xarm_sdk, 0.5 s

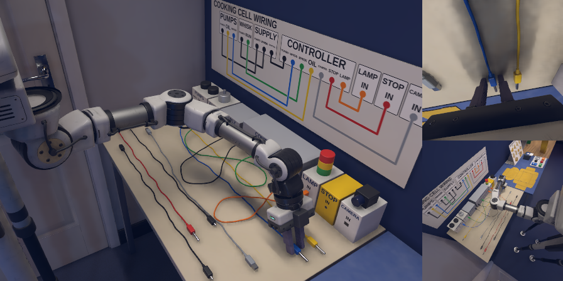R 709 -378 17, 1 -34 -94, 100 2 1, 24. Base. Camera 237 -749 715, 43 71 -56, 86 -52 0
arm.set_servo_cartesian([709.0, -378.0, 16.8, 179.7, 19.7, 90.8])
arm.set_gripper_position(185)
base.move(0.0, 0.0, 0.0)

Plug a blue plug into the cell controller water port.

arm.set_servo_cartesian([709.2, -378.8, 14.9, 179.6, 19.7, 90.8])
arm.set_gripper_position(0)
base.move(0.2, 0.1, 0.0)
